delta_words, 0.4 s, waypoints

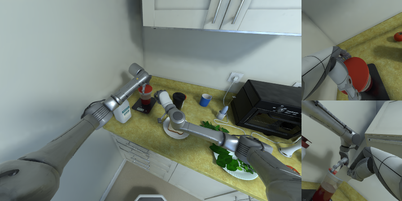R 33 432 536, -35 50 79, -20 -87 46, 0, tips 18 44 133, 19 55 135, 7 48 68, -11 46 60. L -39 480 697, 8 100 -1, -18 0 -98, 104, tips 8 17 129, 25 -117 132, 6 -119 132, -11 -117 129. Base. Head 0 41. Camera 655, 0 66 75, 100 0 0

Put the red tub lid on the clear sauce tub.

R right 0t500523490i505472484m500500501r500499501 L down 7t500499500i500501500m500502501r500501501 B500500500
